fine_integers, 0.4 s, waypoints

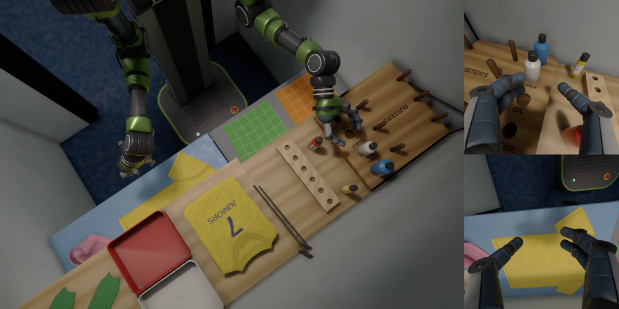R 320 -420 202, 0 0 -100, 0 100 0, 60, tips 0 -39 145, 12 38 146, -12 38 146. L 667 204 430, 86 20 -47, 23 -97 0, 51, tips 0 35 146, 12 -33 146, -12 -34 147. Base. Camera 664 -231 1376, -16 10 -98, 57 82 0
31965,-41960,20199,-4,-31377,-7,5952,0,-3887,14534,1152,3774,14650,-1151,3775,14650,66697,20398,43041,-25770,-2968,-15495,5139,0,3491,14558,1151,-3344,14626,-1151,-3372,14654,0,0,0

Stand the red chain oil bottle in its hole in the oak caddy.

31983,-41955,20200,-2,-31386,-7,5986,0,-3915,14536,1151,3748,14661,-1151,3748,14661,59268,12298,42882,-25786,-1733,-16486,5196,0,3566,14560,1151,-3346,14629,-1152,-3401,14656,-4,2,0
